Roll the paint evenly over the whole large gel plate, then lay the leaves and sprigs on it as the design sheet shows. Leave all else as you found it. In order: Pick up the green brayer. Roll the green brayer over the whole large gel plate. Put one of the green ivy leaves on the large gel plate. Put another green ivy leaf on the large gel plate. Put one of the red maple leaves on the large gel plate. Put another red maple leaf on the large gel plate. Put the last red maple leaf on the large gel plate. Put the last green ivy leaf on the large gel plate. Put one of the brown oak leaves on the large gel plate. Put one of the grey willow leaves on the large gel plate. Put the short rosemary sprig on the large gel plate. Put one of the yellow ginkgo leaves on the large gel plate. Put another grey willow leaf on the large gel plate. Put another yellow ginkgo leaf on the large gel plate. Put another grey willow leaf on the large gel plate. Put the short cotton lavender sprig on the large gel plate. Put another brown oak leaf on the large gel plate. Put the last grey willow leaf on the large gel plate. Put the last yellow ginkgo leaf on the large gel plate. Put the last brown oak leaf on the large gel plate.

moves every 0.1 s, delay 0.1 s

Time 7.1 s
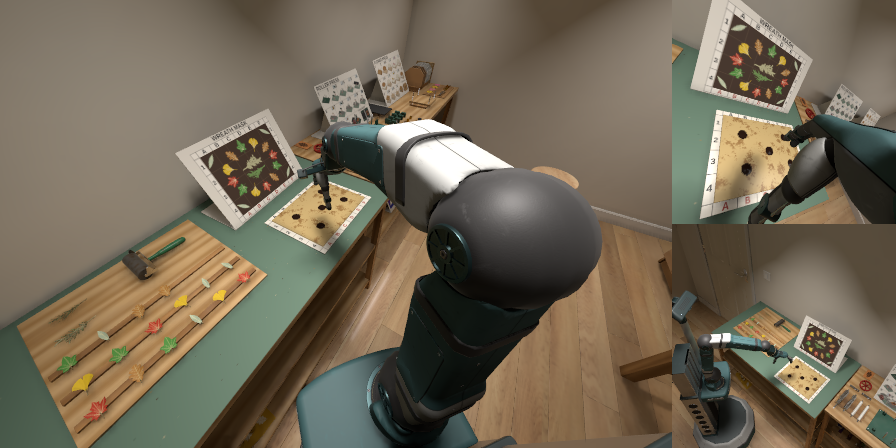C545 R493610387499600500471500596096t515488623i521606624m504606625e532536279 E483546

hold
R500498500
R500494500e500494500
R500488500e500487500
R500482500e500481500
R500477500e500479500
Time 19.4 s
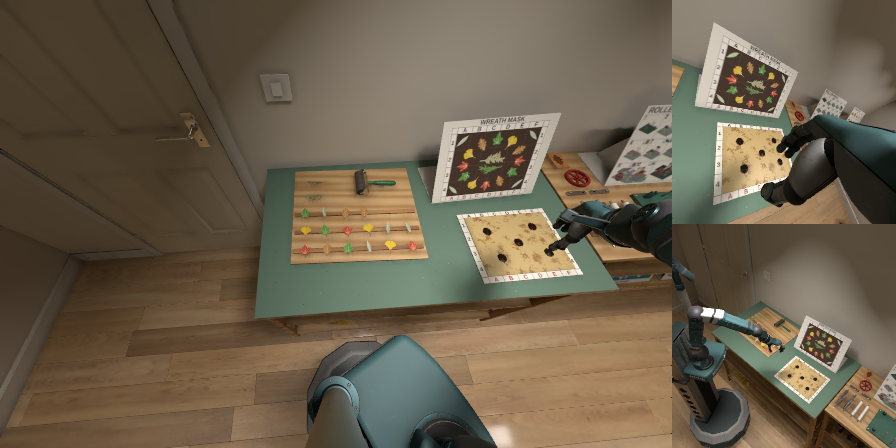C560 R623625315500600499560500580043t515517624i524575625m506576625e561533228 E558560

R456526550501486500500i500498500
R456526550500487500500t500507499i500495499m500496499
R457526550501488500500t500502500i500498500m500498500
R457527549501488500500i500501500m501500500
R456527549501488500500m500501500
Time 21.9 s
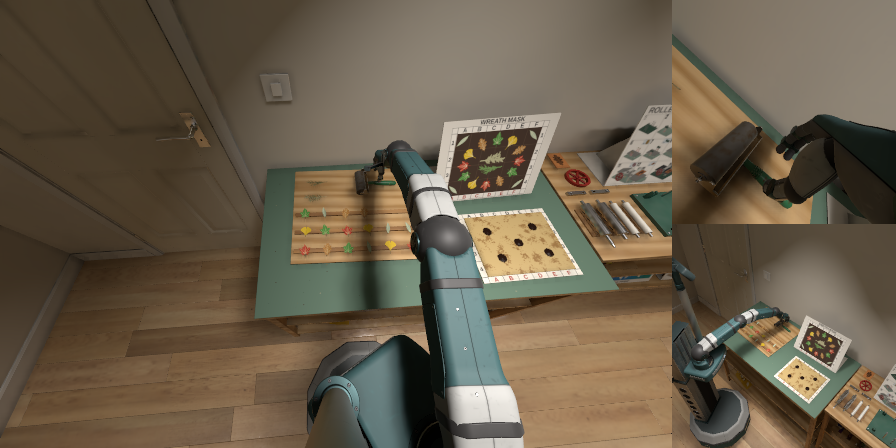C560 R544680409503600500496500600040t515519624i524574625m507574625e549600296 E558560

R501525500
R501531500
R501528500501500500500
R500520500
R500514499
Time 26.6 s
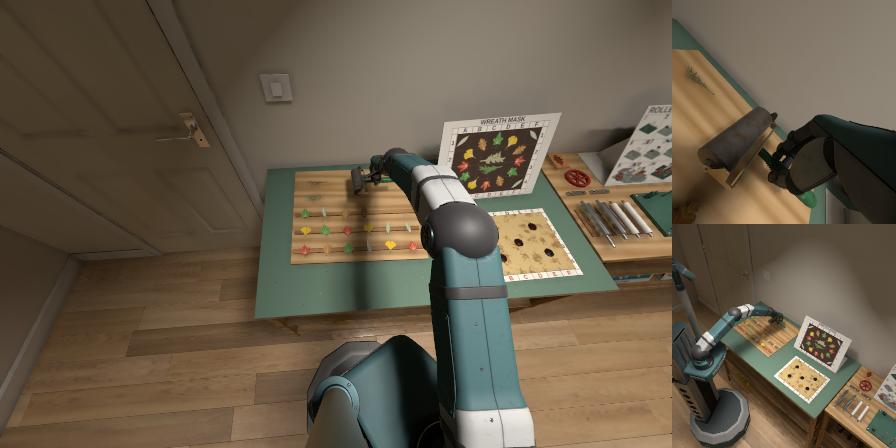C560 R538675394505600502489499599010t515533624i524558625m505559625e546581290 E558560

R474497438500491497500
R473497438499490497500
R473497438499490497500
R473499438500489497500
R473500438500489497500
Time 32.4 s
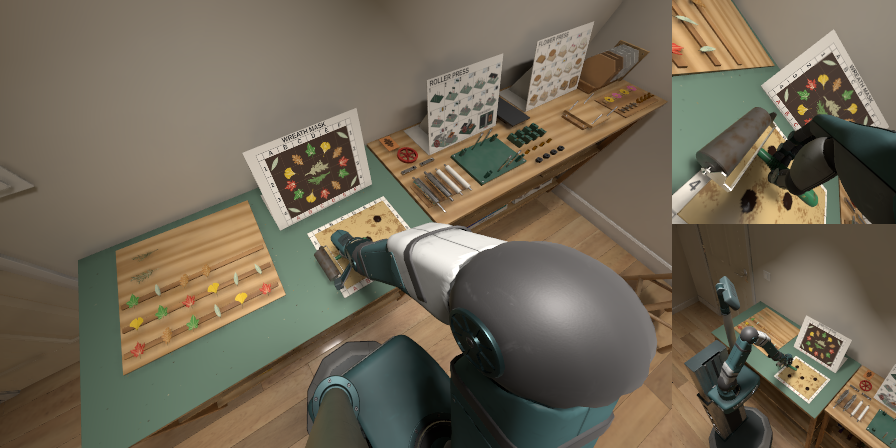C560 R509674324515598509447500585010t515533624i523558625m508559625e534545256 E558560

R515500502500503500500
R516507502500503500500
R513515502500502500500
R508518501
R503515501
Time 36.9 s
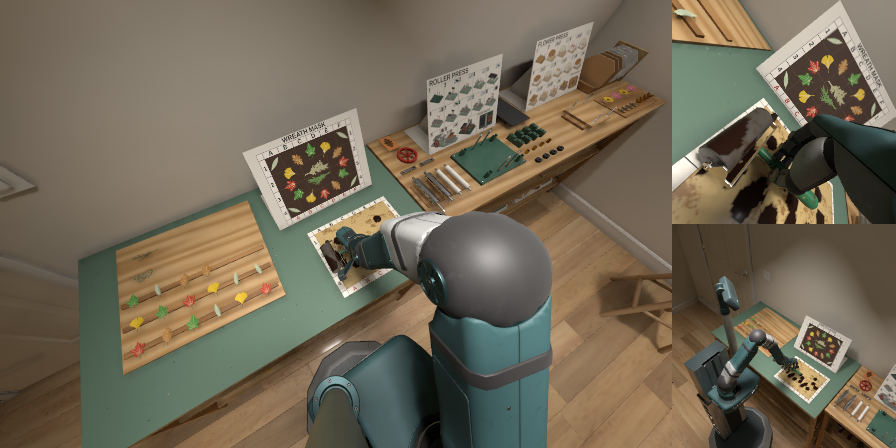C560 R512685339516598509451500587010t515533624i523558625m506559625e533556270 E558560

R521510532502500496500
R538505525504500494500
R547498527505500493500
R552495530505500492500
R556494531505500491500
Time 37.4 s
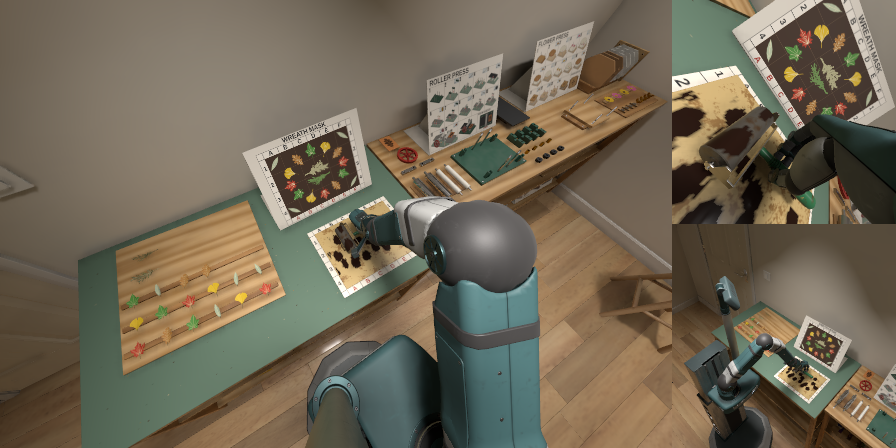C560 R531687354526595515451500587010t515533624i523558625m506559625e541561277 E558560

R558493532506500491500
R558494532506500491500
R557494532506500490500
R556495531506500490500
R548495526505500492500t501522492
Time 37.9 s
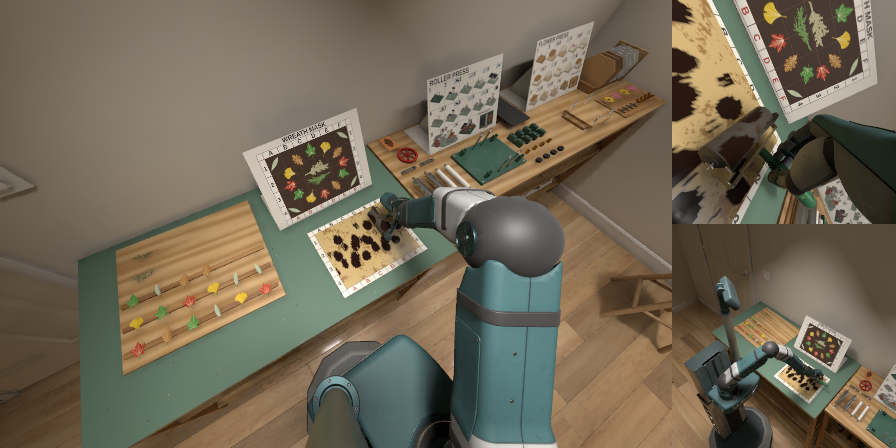C560 R558684370540589523451500587010t515533624i523558625m506559625e550565280 E558560

R538495519504500494500
R522490511503500496500
R508487503
R501489500
R500495499
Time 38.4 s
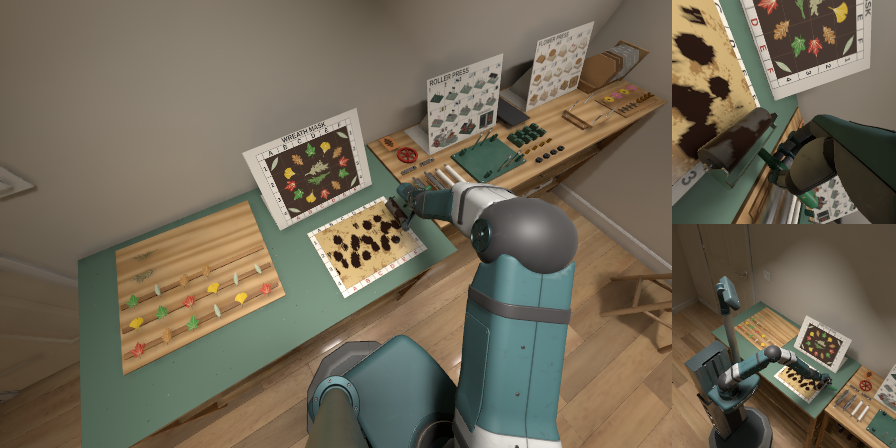C560 R571679377547584527451500587010t515533624i523558625m506559625e557567281 E558560

hold
hold
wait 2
R500499500
R500498500
hold
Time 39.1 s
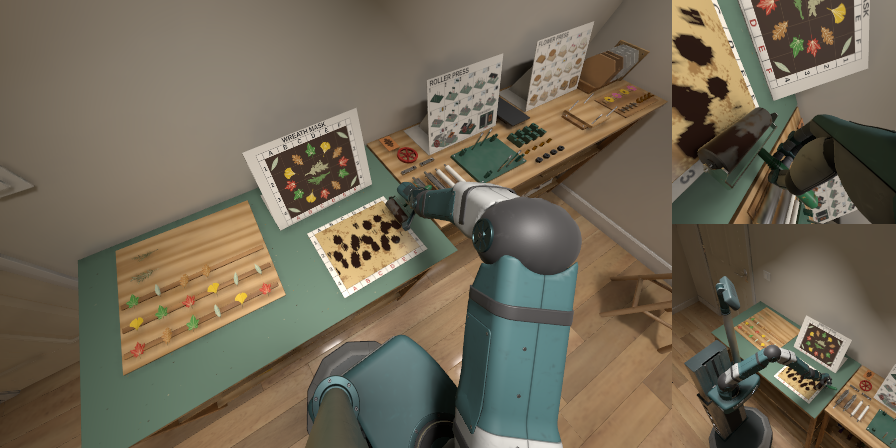C560 R571679377547584527451500587010t515533624i523558625m506559625e557567281 E558560

hold
hold
R496500495
R492501490499500501500
R485507487498500503500
R477514485497500504500
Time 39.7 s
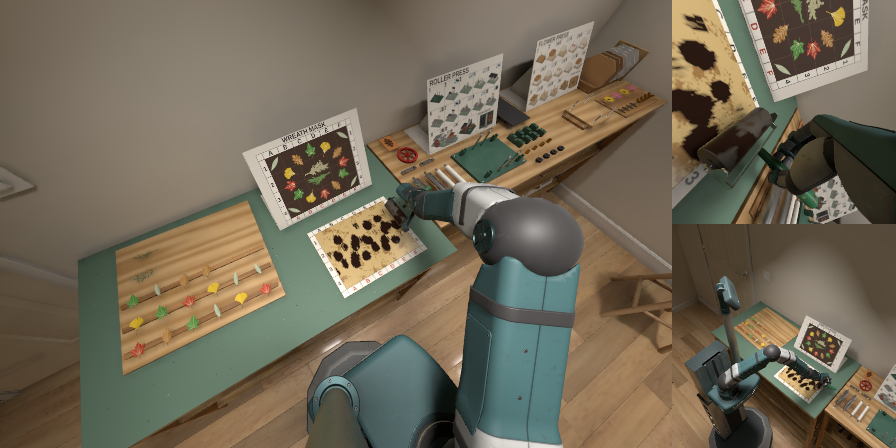C560 R569679374546585526451500587010t515533624i523558625m506559625e556566280 E558560

R466513480496500506500
R455507475495500508500
R447504470495500509500
R442505467495500510500
R440506466494500510500
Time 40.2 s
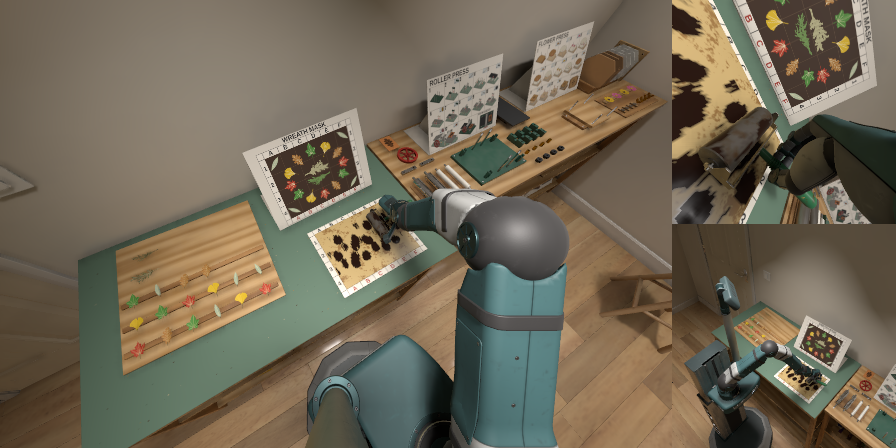C560 R550684364536591521451500587010t515533624i523558625m506559625e549563279 E558560

R439505466494500510500
R438505465494500510500
R439505466494500510500
R447505470495500508500
R459502477496500507500
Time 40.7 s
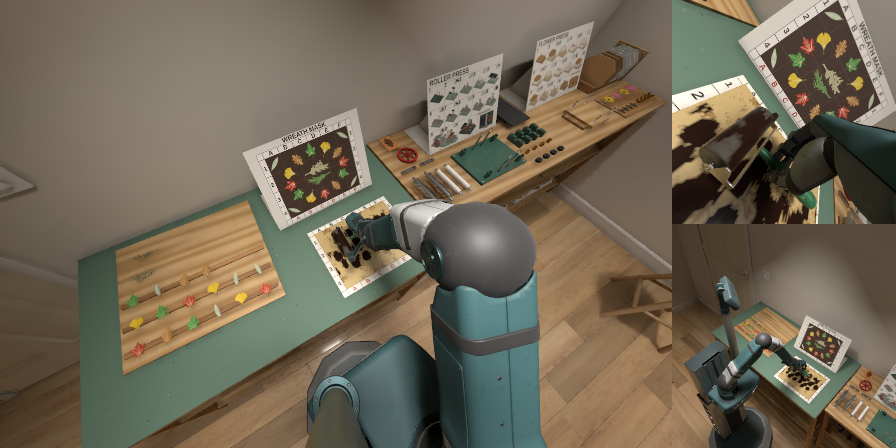C560 R519688346520597511451500587010t515533624i523558625m506559625e535559274 E558560

R476495487
R491488495
R507489500500500499500
R520494504501500497500
R533502514503500495500
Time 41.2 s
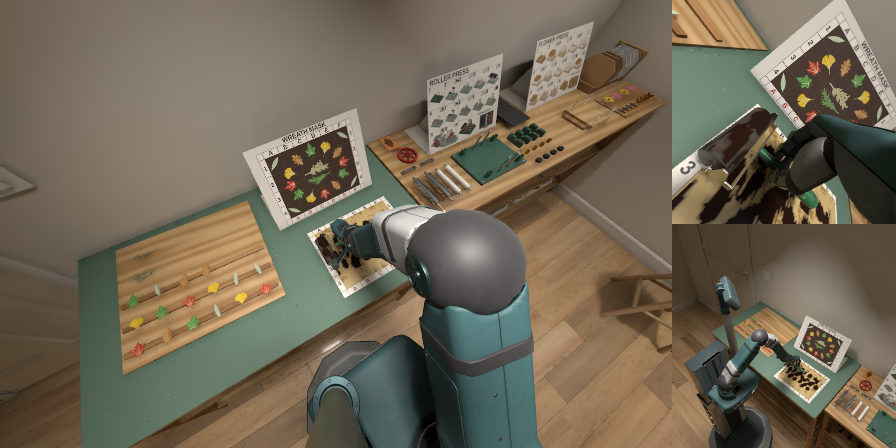C560 R511685340515598508451500587010t515533624i523558625m506559625e533556271 E558560

R544507523504500493500
R549505527505500492500
R551499528505500492500
R551494529505500492500
R551495529505500492500
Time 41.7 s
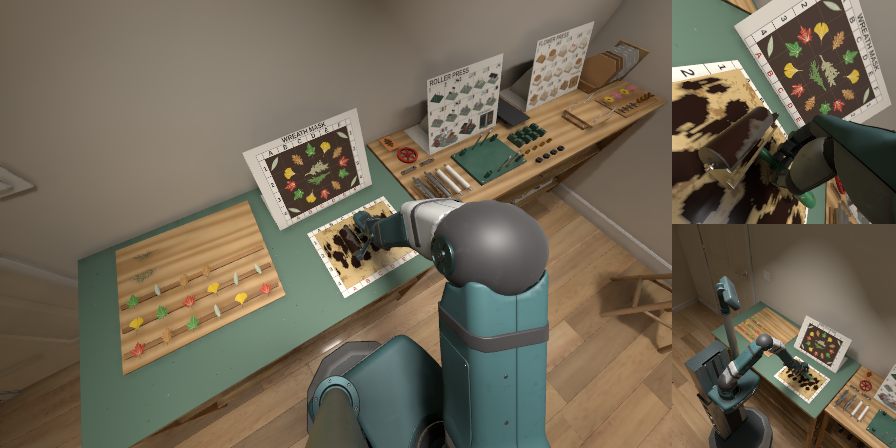C560 R531687351526595515451500587010t515533624i523558625m506559625e541560275 E558560

R551495528505500491500
R551495528505500491500
R551494528505500491500
R550495527505500491500
R543496523505500492500
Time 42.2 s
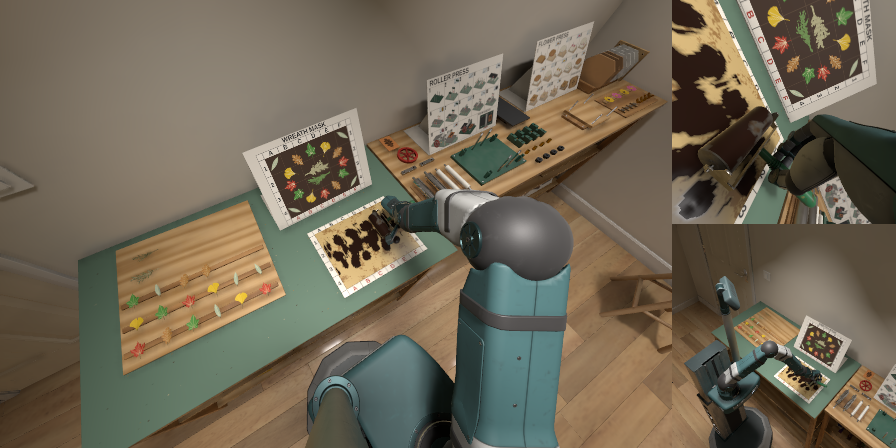C560 R561683368542588523451501587010t514533624i523558625m506559625e554565280 E558560

R533495517504500494500
R518491509
R506487505
R492489511500500502500
R483497518499500503500
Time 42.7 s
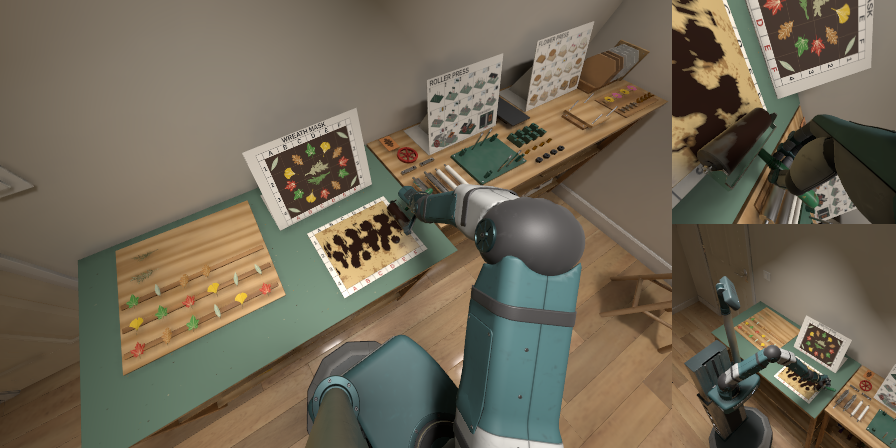C560 R572680374548584527451500587010t514533624i523558625m506559625e557566281 E558560

R481508512498500503500
R480513499498500504500
R470511484497500505500
R457506476496500507500
R446504470495500509500
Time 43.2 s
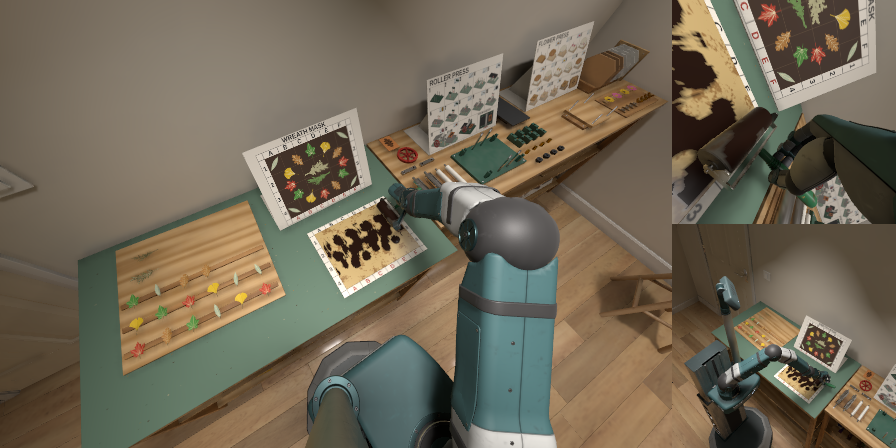C560 R561683376542588524451500587010t514533624i523558625m506559625e553569283 E558560

R440505465494500510500
R436505463494500510500
R435505463494500510500
R434506463494500510500
R435505463494500510500
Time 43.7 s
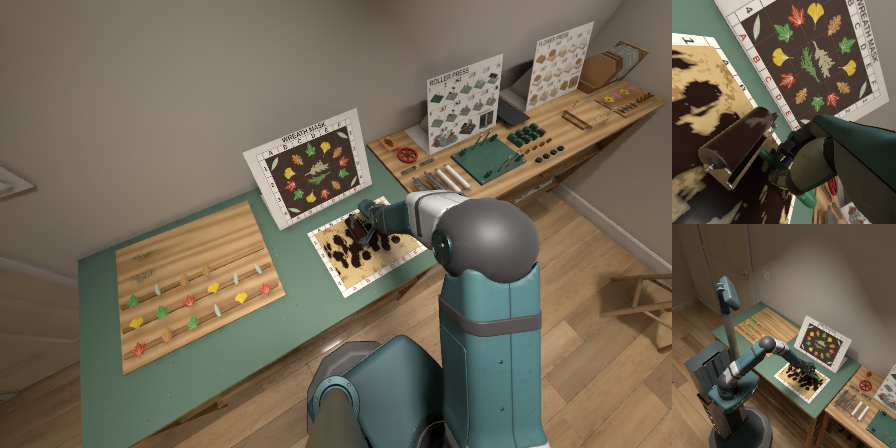C560 R530686359527595515451500587010t514533624i523558625m506559625e541563278 E558560

R443505468495500509500
R455503475496500507500
R474495486
R489488494499500502500
R497490498
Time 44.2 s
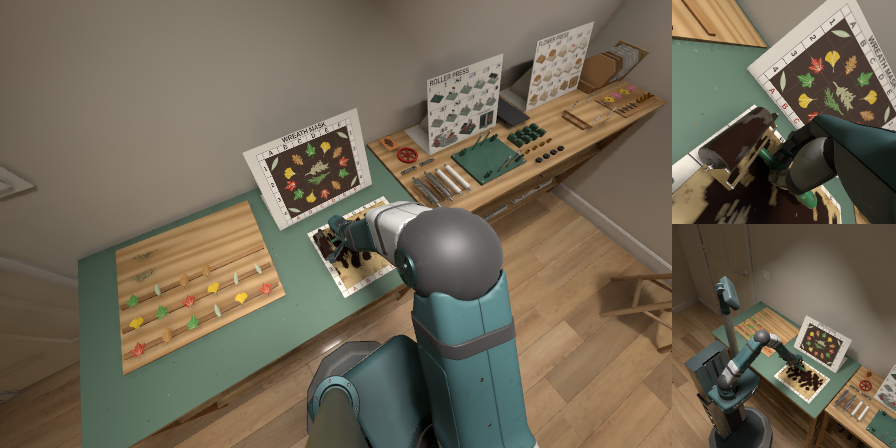C560 R505687345514599508451500587010t514533624i523558625m506559625e530559272 E558560

hold
hold
R513498477500500499500
R526498457501500498500
R524504465
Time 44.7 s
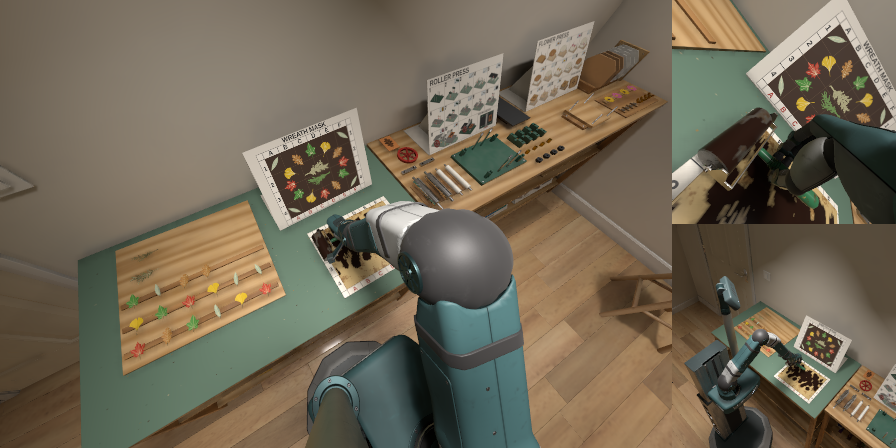C560 R509685338514599508451500587010t514533624i523558625m506559625e532555268 E558560

R517511488501500498500
R524509510501500496500
R539499522503500493500
R555493530505500491500
R564493536506500489500
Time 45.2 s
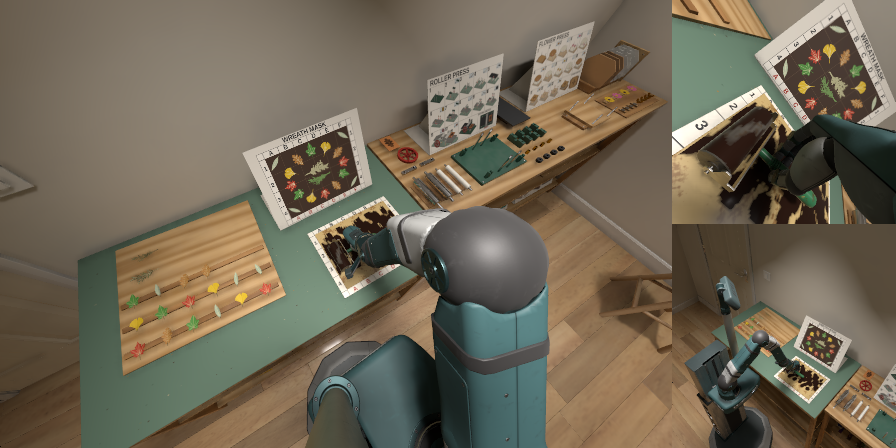C560 R521688337520597511451500587010t514533624i523558625m506559625e536556271 E558560

R568493539507500488500
R569493539508500488500
R570493538508500487500
R568493537507500487500
R558494531506500489500
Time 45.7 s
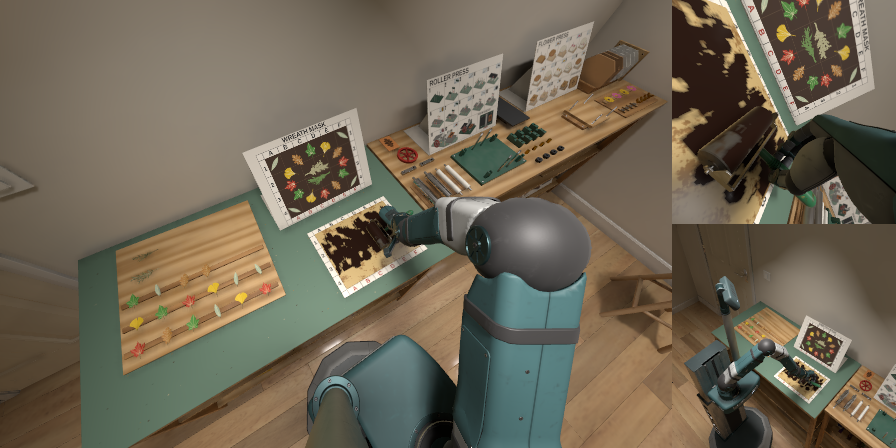C560 R560684359542588523451500587010t514533624i523558625m506559625e554561277 E558560

R545494524505500491500
R526490513504500495500
R509486502502500498500
R496488481
R487495464499500502500
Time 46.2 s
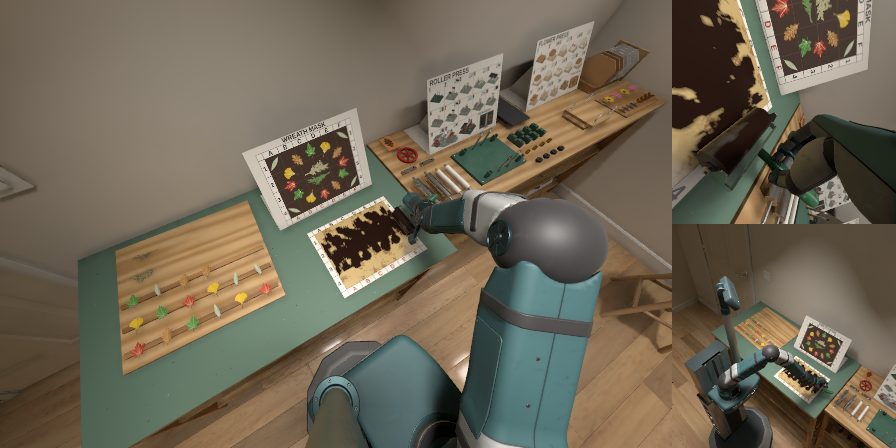C560 R575680367550582528451500587010t514533624i523558625m506559625e558563278 E558560

R467508457496500506500
R449517461494500510500
R446515467494500511500i499489496m500488495
R451508472494500510500
R454504474494500509500
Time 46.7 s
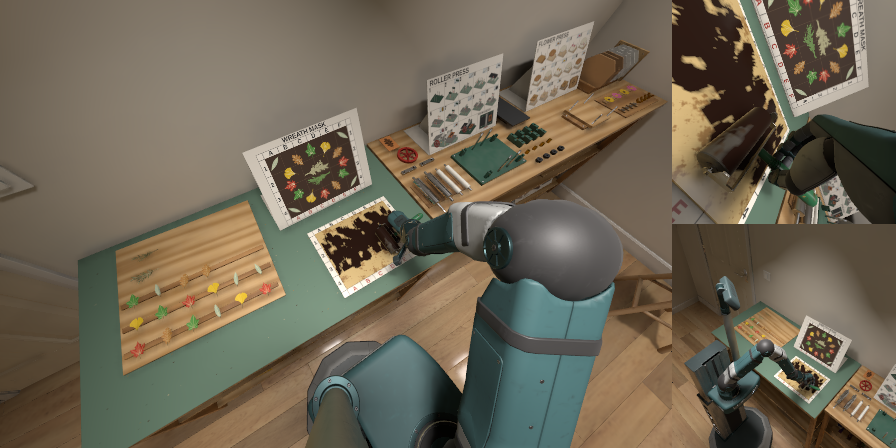C560 R555684346539589522451500587010t514533624i523558625m506559625e550556272 E558560

R454505474494500509500
R453505475495500509500
R453504475495500509500
R454505474495500508500
R455505475495500508500
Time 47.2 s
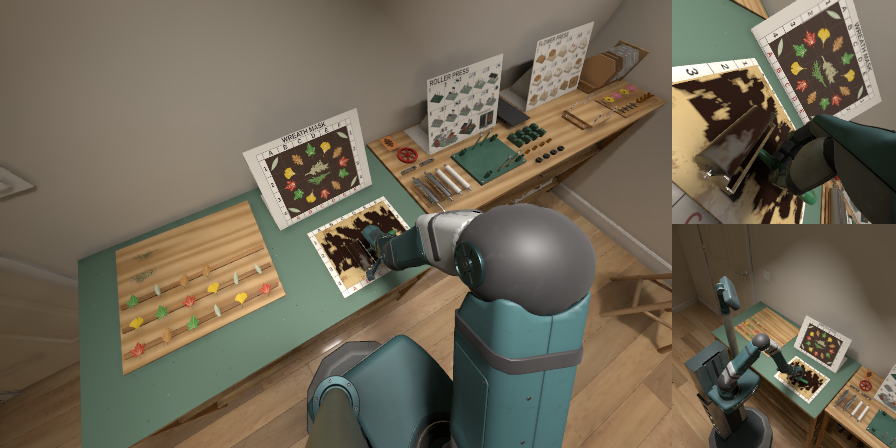C560 R531686333525596514451500587010t514533624i524557625m507559626e539554269 E558560

R460504479496500507500
R469502483497500506500t503523492i498490496m499488494
R481495490
R492488497
R499489503
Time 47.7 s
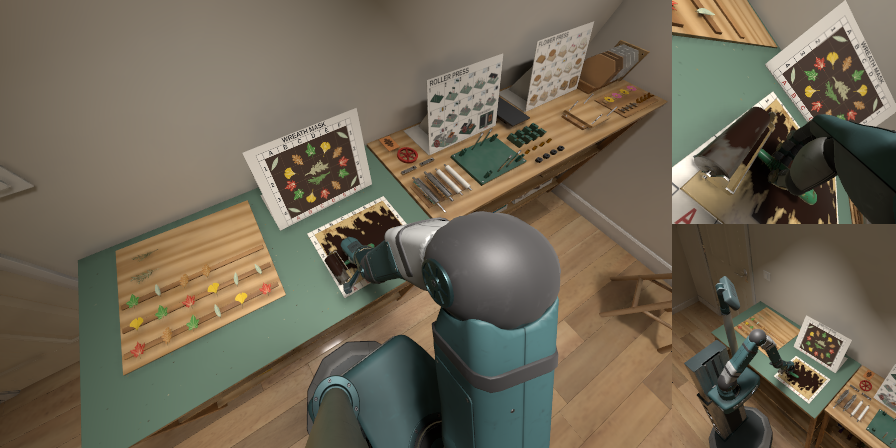C560 R516687325516598509451500587010t515533624i524557625m507559625e534553267 E558560

R503495508
R508505510501500499500
R515510511502500497500
R528507516503500495500
R542498524504500493500
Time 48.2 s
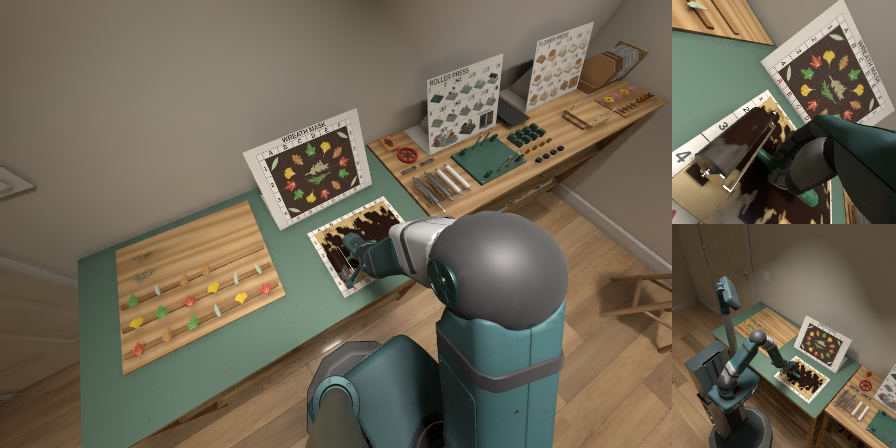C560 R519687329518598510451500587010t515532625i524557625m507558625e535553268 E558560

R553494531505500490500
R561493534506500489500
R564493535507500488500
R565493536508500488500
R564493535508500488500
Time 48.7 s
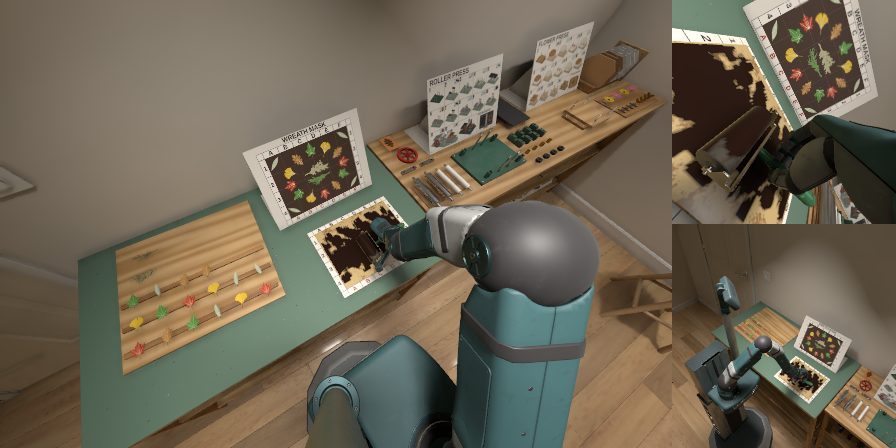C560 R547685345534592519451500587010t515532625i524557625m507558625e547556272 E558560

R562493534507500488500
R554495529506500489500
R542495522505500491500t503523491
R524490512
R509486503502500498500
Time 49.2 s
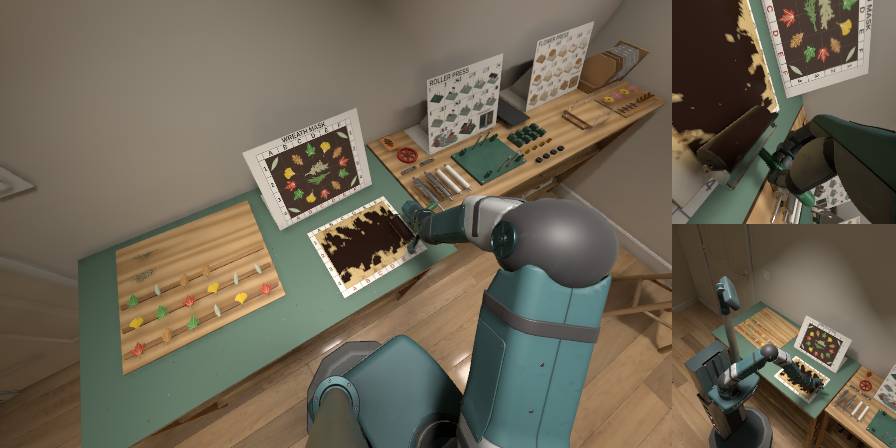C560 R577681362552581529451500587010t515533624i524557625m507558625e559561277 E558560

R502489499
hold
R500499500
hold
hold
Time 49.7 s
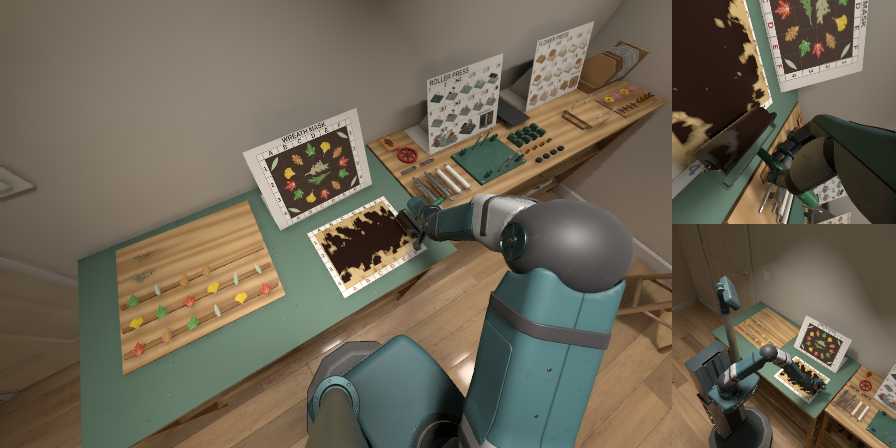C560 R578678362553580530451500587010t516533624i524557625m507558625e559560275 E558560

R485499523498499503500
R468500546495499507500
R453503551494500510500
R445507539494500511500
R439512512495500510500
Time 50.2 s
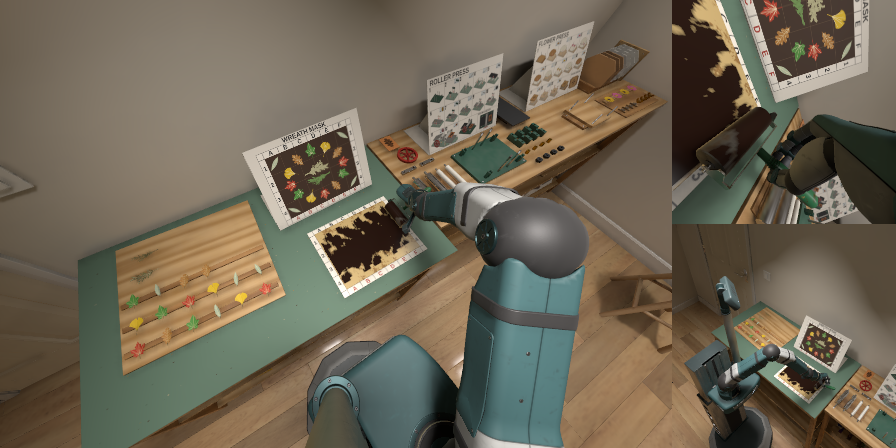C560 R564680378544587524450501587010t516533624i524558625m507558625e553569282 E558560

R437516487495500510500
R437513472495500509500
R439507467495500509500
R440504467495500509500
R441505467495500509500
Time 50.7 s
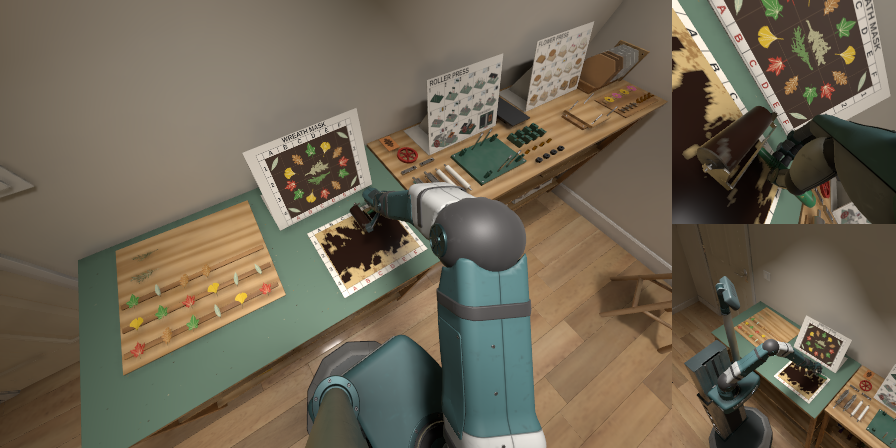C560 R533686370528595516450500587010t516533624i524558625m507558625e540567281 E558560

R441505466495500509500
R442505466495500508500
R449504471496500507500
R460501478497500506500
R477494487
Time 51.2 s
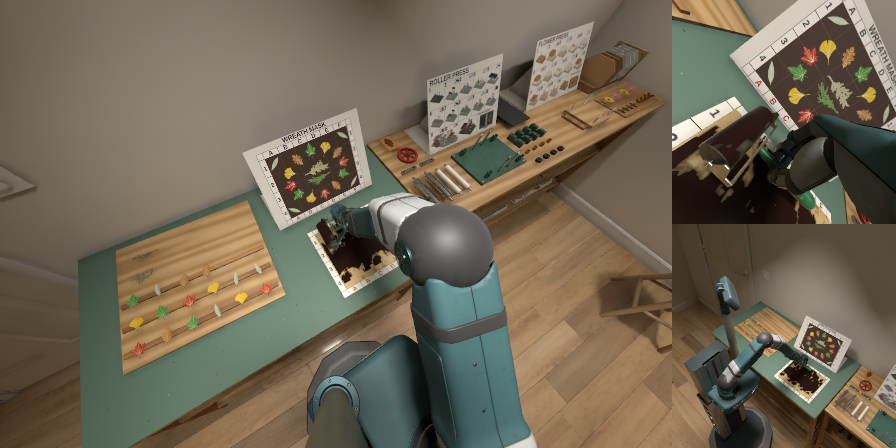C560 R507688355516598509450500587010t516533624i524558625m507558625e530565277 E558560

R492488494
R505490496
R513495496500500499500
R519504501501500498500
R524510509502500497500
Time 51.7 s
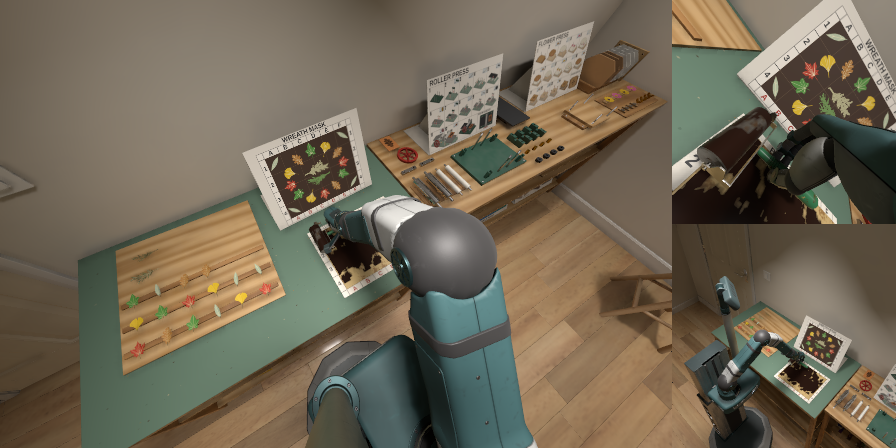C560 R505685351515599508450500587010t516533624i524558625m507558625e530562275 E558560

R534507519503500495500
R545499526504500493500
R554494530505500492500
R559494533505500491500
R561494535505500491500
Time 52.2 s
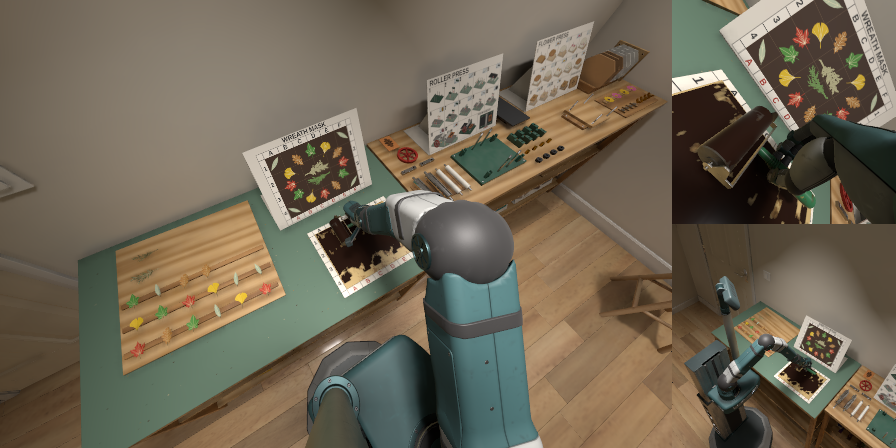C560 R527687363525596514450500587010t516533624i524558625m507558625e540565280 E558560

R562494535506500491500
R562494534506500491500
R560494533506500491500
R552495528505500492500
R540495522504500493500
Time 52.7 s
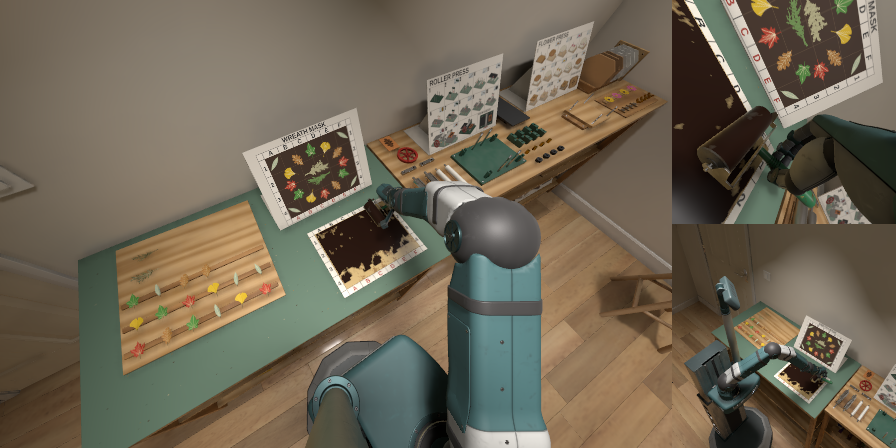C560 R555684379539589522450500587010t516533624i524558625m508558625e551571284 E558560

R523491512
R509487501
R504488485501500499500
R503495473501500499500
R495505474500500500500
